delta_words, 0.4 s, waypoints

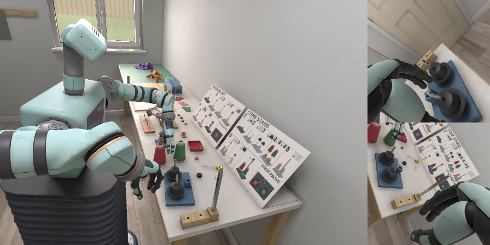R -60 390 385, 0 100 1, 67 0 74, 22, tips 13 22 105, 20 57 105, 5 57 105. L -29 534 802, 0 100 0, -34 0 94, 66, tips 12 0 105, 20 -78 105, 6 -79 106. Base. Camera 701, 4 46 89, 100 -8 0

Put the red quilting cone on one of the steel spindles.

R right 0 tipaway 0 open 1t500500500i500500500m500500500 L left 29 down 6 away 80 cw 27t500501500i500500500m500500500 B500500500
